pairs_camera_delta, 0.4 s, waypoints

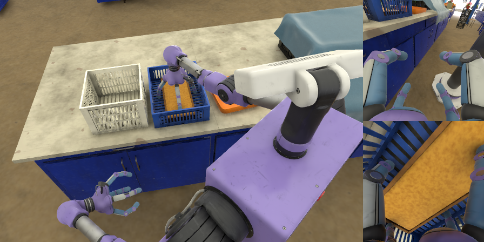R -28 -162 1446, 6 66 75, -99 15 -6, 193, tips 0 -107 179, 146 0 157, 0 106 179, -147 0 156. L -230 321 1142, 82 -18 55, 52 -19 -83, 117, tips 0 68 179, 68 0 179, 0 -68 179, -68 0 179. Camera 1854, -5 -66 -75

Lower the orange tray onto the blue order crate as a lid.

R: position x=-7 y=-86 z=-98 rotation rx=-0.2 ry=+0.0 rz=+0.0 grip=-2 thumb thumb_x=+0 thumb_y=+1 thumb_z=+0 index index_x=+0 index_y=+0 index_z=+0 middle middle_x=+0 middle_y=+0 middle_z=+0 ring ring_x=+0 ring_y=+0 ring_z=+0 | L: grip=+1 thumb thumb_x=+0 thumb_y=+0 thumb_z=+0 index index_x=+0 index_y=+0 index_z=+0 middle middle_x=+0 middle_y=+0 middle_z=+0 ring ring_x=+0 ring_y=+0 ring_z=+0
